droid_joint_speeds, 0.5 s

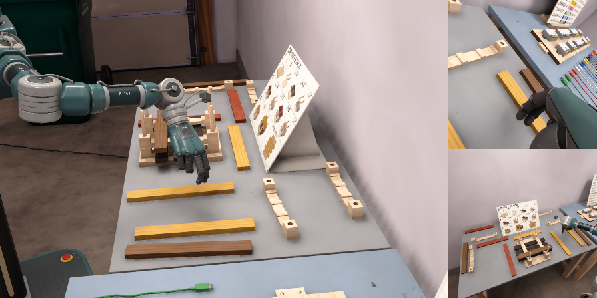R joints 79 88 -90 93 51 -83 99, 428 -607 98, 1 -1 -100, 4 -100 1, 47, tips 15 15 124, 23 77 125, 6 77 125, -10 40 66, -22 39 60. Torso joints 660. Base. Camera -36 -1748 796, 39 80 -46, 89 -45 -5

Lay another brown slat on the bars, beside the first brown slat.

[-0.13, -0.05, -0.02, -0.71, 0.16, 0.11, 0.06, 0.51, 0.000, 0.000, 0.000, 0.000, 0.000, 0.000, 0.000, 0.000, 0.000, 0.000, 0.000, 0.000, 0.000, 0.000, 0.000, 0.006, 0.000, 0.000, 0.000]
